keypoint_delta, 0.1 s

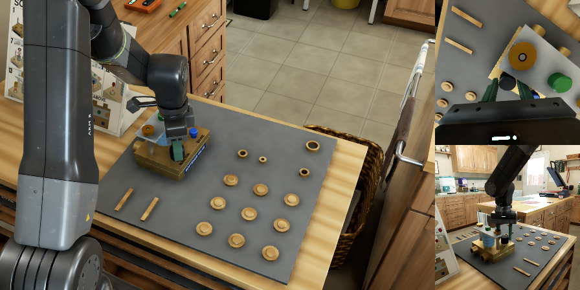R -103 764 753, 0 100 0, -18 0 98, 41. Base. Camera 1677, 0 71 71, 100 1 0

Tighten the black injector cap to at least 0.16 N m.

R501500500504499501494500499
